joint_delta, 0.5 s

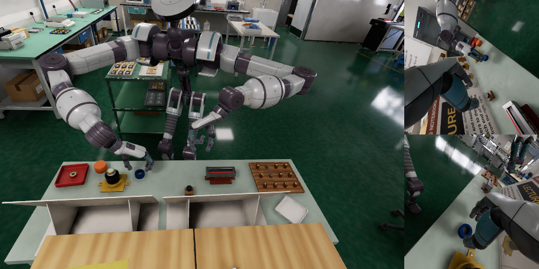R joints 111 35 -104 95 121 -54 -67, 645 2 65, -2 1 -100, -38 93 1, 59, tips 21 18 153, 29 97 155, 6 97 154. L joints 87 83 -64 133 78 -46 -28, 581 285 212, 41 13 -90, -32 95 -1, 23, tips 22 -28 154, 22 -88 155, 9 -54 92. Torso joints 450. Camera 1249 416 826, -77 -15 -62, -24 97 7

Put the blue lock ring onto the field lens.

R473493488481492520477501t500500500i500500500m500499500 L500500500501500500500501t501499500i500500500m500500500
